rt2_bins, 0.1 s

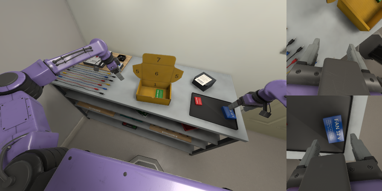R 542 -475 952, 14 1 -99, 10 -99 0, 77. L 596 280 1022, 19 -29 -94, -83 -56 1, 70. Base. Head 13 53. Camera 122 16 1477, 59 13 -80, 22 -98 0

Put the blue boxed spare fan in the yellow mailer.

0 130 128 117 128 128 128 47 128 128 128 128 128 128 65 128 128 128 128 128
